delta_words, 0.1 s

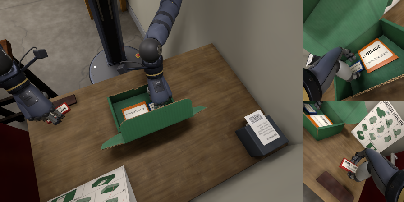R -308 548 182, 0 100 0, 64 0 -77, 30, tips 15 22 124, 23 67 125, 6 67 125, -10 42 56, -22 41 51. L 41 591 239, 0 100 0, -38 0 93, 47, tips 15 -16 125, 24 -78 126, 7 -78 125, -10 -40 63, -22 -40 57. Base. Camera 631, 4 92 39, 100 -5 0

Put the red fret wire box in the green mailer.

R right 0 close 15t501515497i499493498m500494497r500500500l500500500 L up 26 tipaway 0 open 1t500501500i500500500m500500500r500500502l500500500 B500500500
